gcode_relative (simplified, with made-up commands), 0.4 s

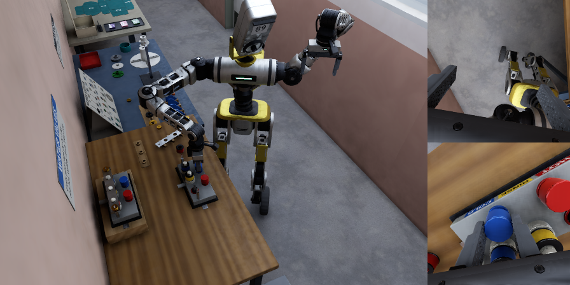R 422 -178 936, 0 0 -100, 97 23 0, 35. L 274 296 1380, 0 0 -100, 0 -100 0, 110. Base. Camera 1439 64 2097, -71 -12 -70, -14 99 -3

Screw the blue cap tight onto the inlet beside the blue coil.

T1 G91 G1 X0.0 Y0.0 Z0.0 A0.0 B0.0 C-0.2 S49.8
